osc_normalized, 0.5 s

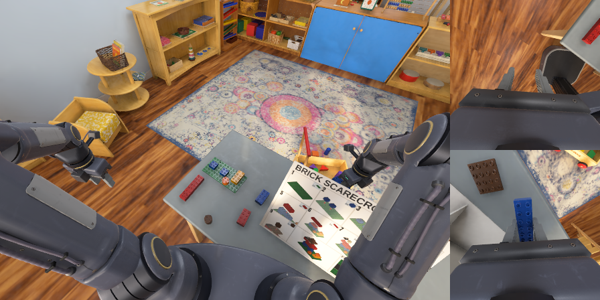R 488 -375 87, 0 0 -100, 53 -85 0, 31. L 278 487 187, 0 0 -100, 1 -100 0, 45. Base. Camera 47 16 767, 61 12 -78, 20 -98 0

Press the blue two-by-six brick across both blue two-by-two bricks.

[0.199, 0.732, -0.044, -0.009, -0.008, 0.331, 0.70, 0.000, 0.000, 0.000, 0.000, 0.000, 0.000, 0.19, 0.000, 0.000, 0.000]
